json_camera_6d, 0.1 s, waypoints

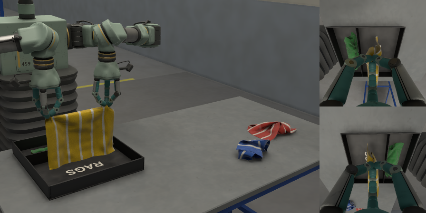R -355 22 1183, -4 94 34, -11 -34 93, 1, tips 0 -5 146, 7 8 146, -9 6 144. L -183 -14 1306, -4 94 34, 92 17 -36, 2, tips 0 6 146, 6 -6 146, -10 -7 144. Base. Camera 655, 4 -94 -34
{"right": {"position": [-0.355, 0.022, 1.183], "rotation": [-0.993, 0.001, -0.114, -0.108, -0.341, 0.934], "gripper": 0.001, "thumb": [0.000, -0.005, 0.146], "index": [0.007, 0.008, 0.146], "middle": [-0.009, 0.006, 0.144]}, "left": {"position": [-0.183, -0.014, 1.306], "rotation": [0.399, -0.299, 0.867, 0.916, 0.173, -0.362], "gripper": 0.002, "thumb": [0.000, 0.006, 0.146], "index": [0.006, -0.006, 0.146], "middle": [-0.010, -0.007, 0.144]}, "base": [0.000, 0.000, 0.000]}

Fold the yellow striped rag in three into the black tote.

{"right": {"position": [-0.345, 0.049, 1.176], "rotation": [-0.993, -0.005, -0.117, -0.108, -0.351, 0.930], "gripper": 0.025, "thumb": [0.000, 0.019, 0.129], "index": [-0.021, -0.012, 0.121], "middle": [0.016, -0.010, 0.124]}, "left": {"position": [-0.173, 0.013, 1.300], "rotation": [0.410, -0.298, 0.862, 0.911, 0.177, -0.372], "gripper": 0.026, "thumb": [0.000, -0.018, 0.129], "index": [-0.023, 0.013, 0.120], "middle": [0.016, 0.009, 0.124]}, "base": [0.000, -0.001, 0.000]}
